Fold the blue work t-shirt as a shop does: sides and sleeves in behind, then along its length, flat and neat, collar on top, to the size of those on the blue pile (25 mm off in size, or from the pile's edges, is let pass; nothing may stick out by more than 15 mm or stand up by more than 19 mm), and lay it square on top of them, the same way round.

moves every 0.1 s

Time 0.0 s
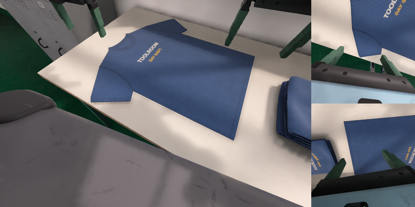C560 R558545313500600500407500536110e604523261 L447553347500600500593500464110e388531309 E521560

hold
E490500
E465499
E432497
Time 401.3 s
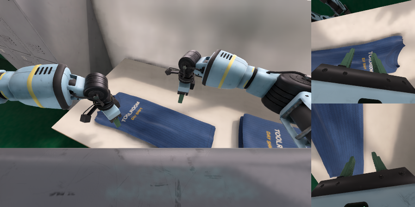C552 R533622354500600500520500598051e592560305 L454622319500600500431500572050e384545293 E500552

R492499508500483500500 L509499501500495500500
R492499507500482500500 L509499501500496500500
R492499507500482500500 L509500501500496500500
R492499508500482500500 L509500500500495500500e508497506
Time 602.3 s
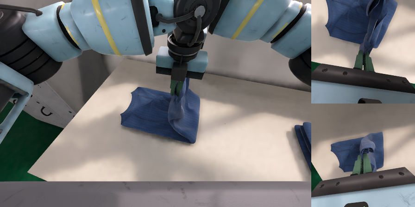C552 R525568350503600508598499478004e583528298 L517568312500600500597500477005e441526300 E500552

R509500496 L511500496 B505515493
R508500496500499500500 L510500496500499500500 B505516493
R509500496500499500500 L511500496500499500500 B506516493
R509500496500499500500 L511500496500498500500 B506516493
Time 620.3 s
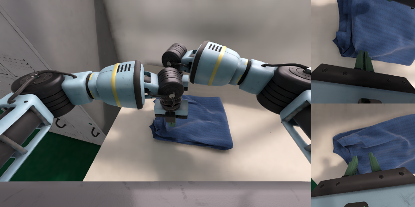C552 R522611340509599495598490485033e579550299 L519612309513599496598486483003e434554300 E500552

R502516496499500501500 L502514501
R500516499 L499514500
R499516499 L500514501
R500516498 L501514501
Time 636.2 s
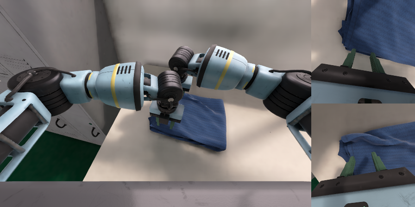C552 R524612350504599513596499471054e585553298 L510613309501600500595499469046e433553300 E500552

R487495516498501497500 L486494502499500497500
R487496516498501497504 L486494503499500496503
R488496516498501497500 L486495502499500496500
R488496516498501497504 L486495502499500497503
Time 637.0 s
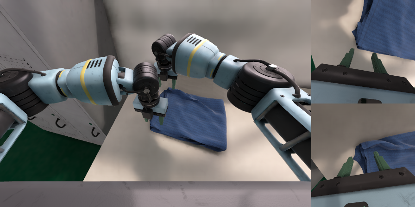C552 R515609362512599507595490469062e560549301 L500609311510599497595490469052e418552298 E500552

hold
hold
R498507501499500500500 L499508505
R496514502497500501503 L498515509499500501503
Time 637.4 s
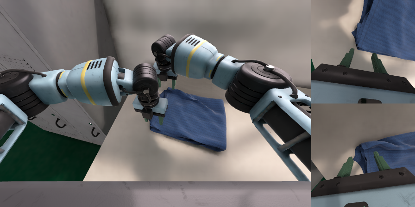C552 R514610362512599507595490469062e559550301 L500610311510599498595490469052e417553298 E500552

R495517503497500501500 L497518510
R496516503497501501500 L498516509500500500500
R497514501 L499514505
R499512500499500501500 L500512502
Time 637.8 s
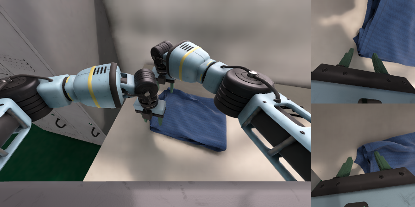C552 R513617363511599502595490469065e552553300 L499617315510599497595490469055e418556298 E500552

R500511500 L500511501
R500511501 L500511500
R500511500499500500500 L500511500
R500511500 L500511500
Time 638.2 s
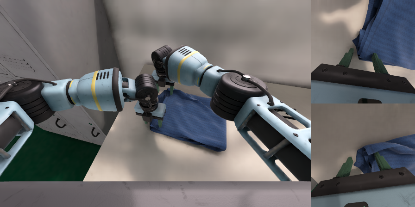C552 R513621363510599501595491469065e550555299 L499621315510599497595490469055e419558297 E500552

R500507500
L500502500
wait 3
R500501500 L500501500
R500502500500500501500 L500502500
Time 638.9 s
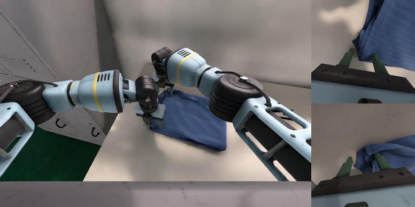C552 R513623363510599501595490469065e549556299 L499623315510599497595490469055e419559297 E500552

R500503500 L500503500501500501500
R500503500500500502500
L500502500
L500502500500500501500
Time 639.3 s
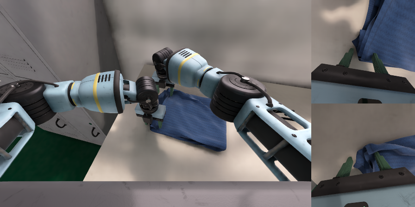C552 R513624363509600501595492469065e550557299 L499624315509600498595491469055e419559297 E500552

R500503500500500501500 L500503500
R501503500501500501494 L500503500500500502494
R502503500 L501503500500500501500
R503503500500500500491 L502503500500500500491
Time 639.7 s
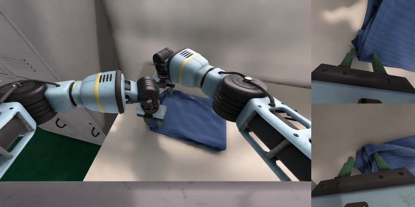C552 R513624363508600502595493469059e552557299 L499624315508600498595492469049e420559297 E500552

R503504499 L502503500
R503503499499500500490 L502503499500500500492
R504503499499500499490 L502503499499500499500
R503504500500500499494 L502504500499500499496
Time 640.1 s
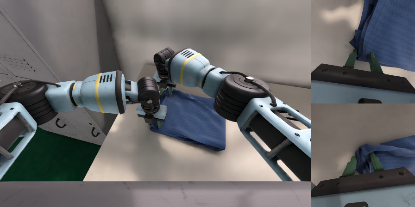C552 R514623362509600501595491469042e552557299 L501624315510599498595490469036e420560297 E500552

R504503500500500499500 L502503500
R503503500499500499496 L502503500500500499496
R504504500 L502503500
R503503500500500499495 L501503500499500499496
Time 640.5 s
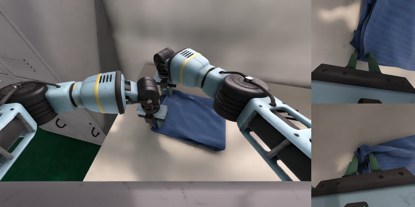C552 R516623362511599500595489469033e553557299 L502624314512599498594488469028e420560297 E500552

R504503500500500498500 L502503499499500499500
R503504500500500498495 L502504499499499499496
R503503500499500498500 L502504500499499498500
R503503500499500498495 L501503500499500498495
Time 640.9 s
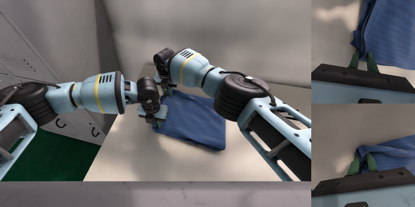C552 R517623362514599500594487469023e552556299 L503624314515599497594485470022e419561297 E500552

R503503500499500498500 L501503500499500498500
R503503500499500497494 L502504499499500498495
R503503499499500496500 L502503499499500497500
R503504499499500496495 L502503499499500497495
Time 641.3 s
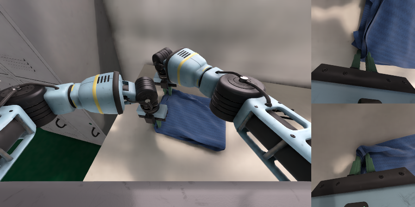C552 R518623362518598499594482470015e549556299 L503623314519598496593481470015e418562296 E500552

R503503500499500496500 L502504499499500497500
R503503500499500497500 L502504499499500498500
R502503499500500498500 L501503499499500499500
hold
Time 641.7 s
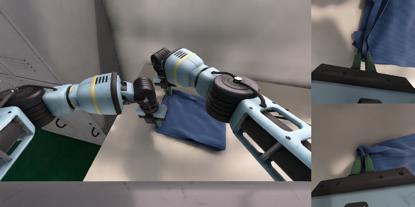C552 R518623361522597498593478470012e546556298 L504623314522597495593477470012e417563296 E500552

hold
hold
hold
R501504500499500500494 L500503499499501500494
R501504500499500500494 L500503499499501500494
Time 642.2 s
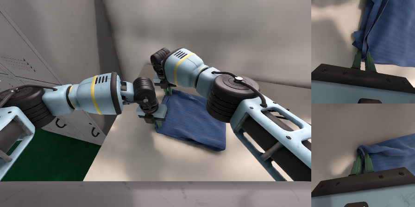C552 R519623361523597498593478470008e546556298 L504623314522597494593477470010e417563296 E500552

R500504500 L499504500500500500495
R500504500500500500500 L499504500
hold
hold
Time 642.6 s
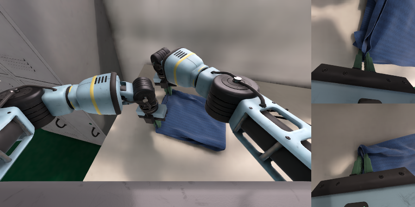C552 R519623362523597498593477470007e546556298 L504623314523597495592477470008e417563296 E500552

hold
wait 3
R500499499500500501500 L500498499499500502500
R501494498500500502500 L501493499499500504500
R503490498500500503500 L503489499
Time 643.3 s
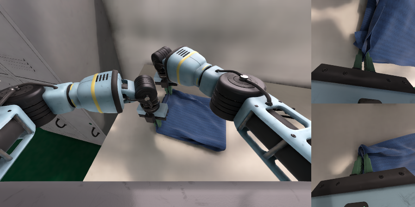C552 R519621361521598498593479469007e549555299 L504621313520598494593479470008e418561296 E500552

R503488498 L503488498500500502500
R503487499500499502500 L503487498501500502500
R503487498 L502487498501499502500
R503488498500500502500 L503487499500499502500
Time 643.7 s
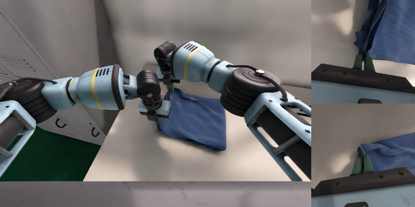C552 R521615360519598498594482470007e556553300 L505615313517598495594482471008e420558297 E500552

R503488498500500502500 L503487499500500502500
R505485498500500502500 L504485498500500502500
R505482497501499502500 L506482496500500503500
R507480497501500503500 L507480496501500503500
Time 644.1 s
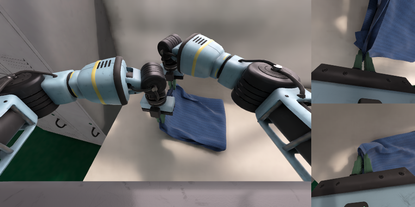C552 R522609359515599500594485471007e563550301 L508608312514599496595486471007e423554299 E500552

R507481496500500503500 L508481496501500503500
R507481497500500503500 L508481496500500503500
R506481497501499503500 L507481496500500503500
R507480496 L507480497501500502500
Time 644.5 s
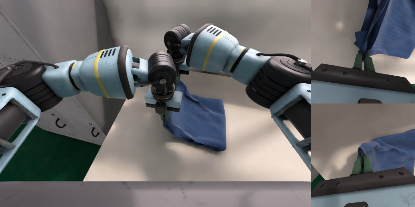C552 R525600358511599501595490471007e571546301 L511600310510599497595490471007e428549300 E500552

R507480496500500502500 L507481497501499502500
R506480497500500503500 L507481496500499503500
R506483497500500503500 L506482496500500503500
R504489498 L504488498
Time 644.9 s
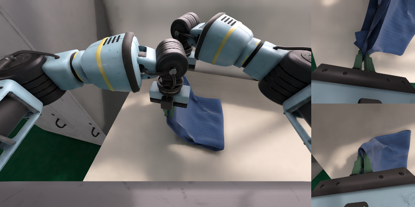C552 R528593356508600501595493471007e577543300 L513593309507600498596493471007e432543301 E500552

hold
hold
hold
hold
hold
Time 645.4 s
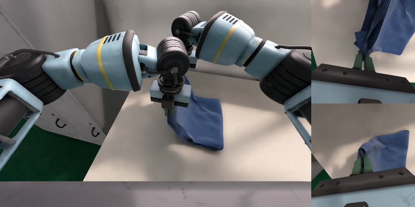C552 R528592356508600501595493471007e577542300 L514592309506600498595493471007e433543301 E500552

hold
R500500500
R501495499501499501500 L501495499
R504485497 L504485496501499501500
R506478496501499501500 L507478494501499502500
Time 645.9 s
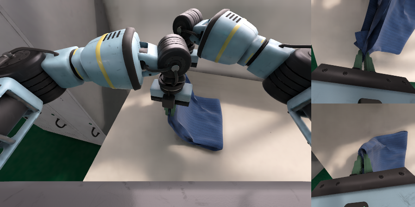C552 R529589356507600502596494471007e579541300 L514589308506600498596494472007e434541301 E500552

R506477495501499502500 L507478493501499502500
R505478494501499502500 L506479494500499502500
R505479495500499502500 L506479494500499502500
R504480495500499502500 L507479494
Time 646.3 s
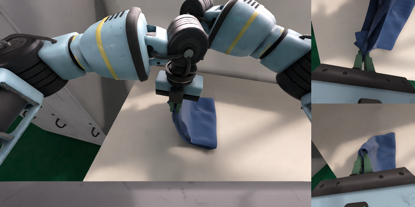C552 R531580353504600503596497473007e584537299 L517579305503600499596497473007e439535301 E500552

R505479494500499502500 L507479494500499502500
R505479494501499502500 L506479494
R505479494 L506480494501499502500
R504483496500499501500 L505484495
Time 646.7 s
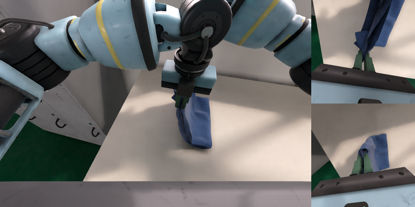C552 R533570351501600504596500474007e587533297 L520570303501600500597499474007e443529300 E500552

R501492498 L503492497
hold
R500500500
hold
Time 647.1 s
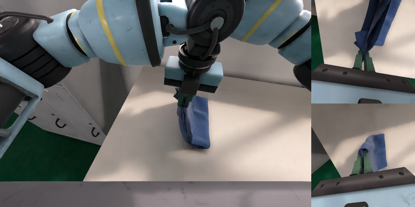C552 R534568350501600504597500474007e588532297 L521568302500600500597500474007e444528300 E500552

hold
hold
B499498500
B498493500
B496486500
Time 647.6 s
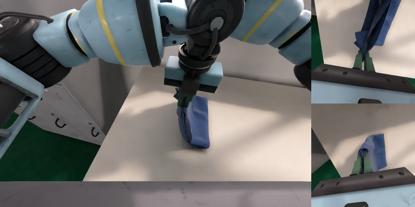C552 R534568350501600504597500474007e589532297 L521568302500600500597500474007e445528300 E500552

B494479500
B492473500
B491469500
B491467500
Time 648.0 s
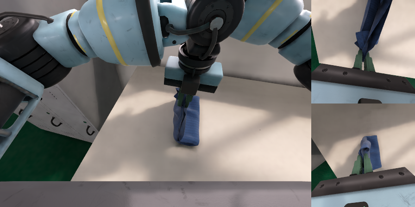C552 R534568350501600504597500474007e588532297 L521568302500600500597500474007e444528300 E500552

R500500500 B490466500
B490466499
L500499500 B491468499
B492471500
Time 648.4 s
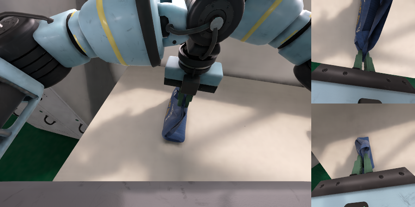C552 R534568350501600504597500474007e588532297 L521568302500600500597500474007e444528300 E500552

B493475500
B494480500
B496486500
B498493500
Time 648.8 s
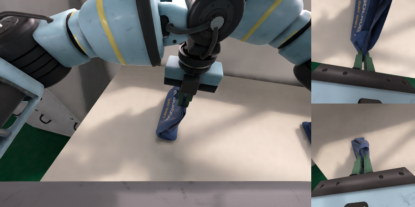C552 R534568350501600504597500474007e587532297 L521568302500600500597500474007e444528300 E500552

hold
hold
hold
hold
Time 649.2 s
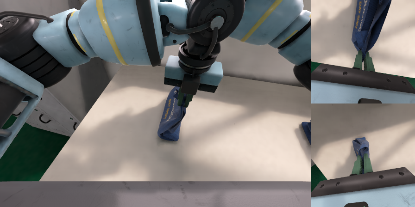C552 R534568350501600504597500474007e588532297 L521568302500600500597500474007e445528300 E500552

hold
R500500500
hold
R500499500 L500499500
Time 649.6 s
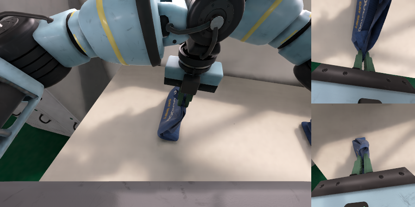C552 R534568350501600504597500474007e588532297 L521568302500600500597500474007e444528300 E500552

R500494500e499496499 L500495500e500496499
R500485500501500500500e498488498 L500487500501500500500e501490497
R500476499e498478496 L500478499e501481495
R500472499501500500500e496475495 L500473499501500500500e501476494
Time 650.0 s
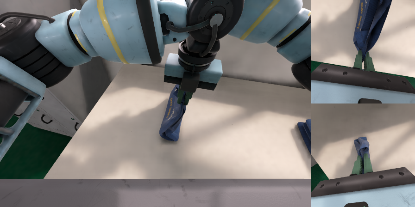C552 R534567352501600505597500474007e587531298 L521568304500600501597500474007e444527300 E500552

R500471500e495474494 L500472499e501475493
R500474500501500500500e495474494 L500475500e501475492
R500479500e495476493 L500479499500500500500e500477492
R500479500e495476492 L500480499e500477491
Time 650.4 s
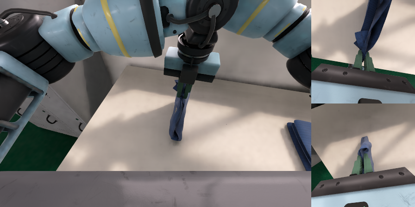C552 R534566358501600506597501474007e585531301 L521567309500600502597500474007e445528303 E500552

R500480499e494477491 L500481500e500478490
R500481499e492477490 L500481500e500477488
R500481500e490476489 L500480499e501476486
R500484501e487477488 L500483500e501478485
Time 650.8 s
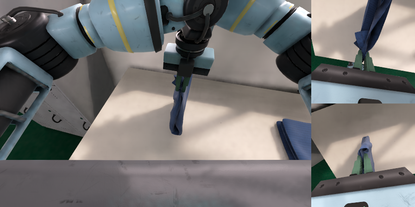C552 R534567365501600506597501474007e581530304 L521568317500600502597500474007e445527305 E500552

R499492501499500500500e484481487 L500491500499500500500e502483484
R500502501498500500500e484489490 L500499501498500500500e502492487
R500508501 L499504502
hold
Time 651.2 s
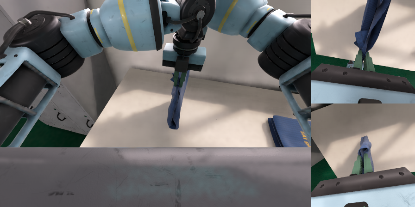C552 R534574376501600503597500474007e575533311 L521574328500600500597500474007e446531311 E500552

hold
hold
hold
hold
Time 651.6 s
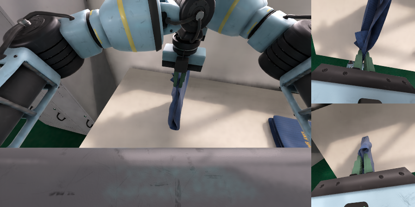C552 R534574375501600504597500474007e576533310 L521573327500600501597500474007e445531310 E500552

hold
hold
R500491498 L500493497
R500484495 L500486493
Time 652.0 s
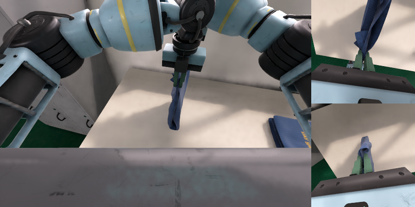C552 R534574375501600504597500474007e576533310 L521573327500600500597500474007e445530310 E500552

R500481493 L500483492
R500484493 L500484493e501485497
R499484494 L500484493e500480496
R499483494 L500483494499499500500e500482496
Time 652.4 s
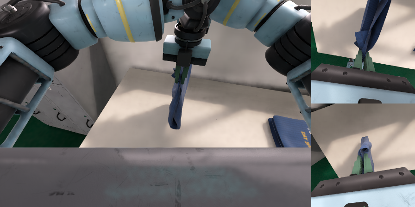C552 R534566373501600504597500474007e577529309 L521567324500600501597500474007e445524309 E500552

R499484494 L500484493
R500484494 L500485494
R500490496 L500490496
hold
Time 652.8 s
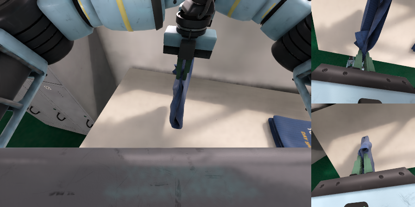C552 R533560370501600504597500474007e578526309 L521560321500600500597500475007e445520308 E500552

R500500500
hold
hold
hold
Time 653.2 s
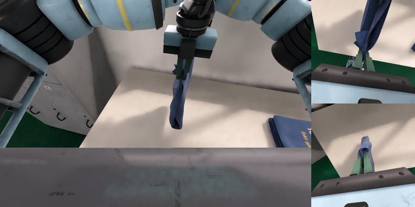C552 R533560370501600504597500474007e578526309 L521560321500600500597500475007e445520308 E500552

R500498500 L500499499
hold
L499499499
hold
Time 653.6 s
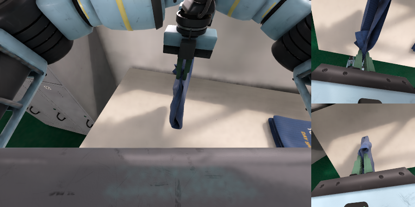C552 R533559370501600504597500474007e578526309 L521560321500600500597500475007e445520308 E500552

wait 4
B500499500
B499496500
R500499500 B498493500
B497490500
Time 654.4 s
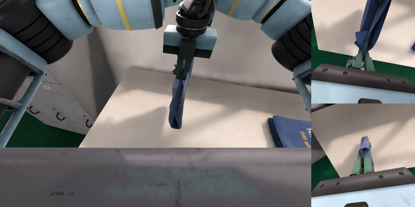C552 R533559370501600504597500474007e578526309 L521560321500600500597500475007e446520308 E500552

B497487500
B496484500
B495482500
L501500500 B494480500
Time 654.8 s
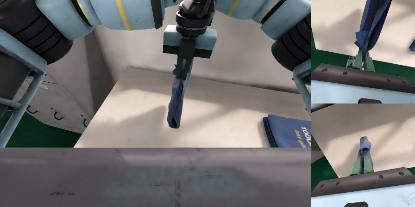C552 R533559370501600504597500474007e579526308 L521560321500600500597500475007e446520308 E500552

B494477500
B493474500
B493472500
B492470500
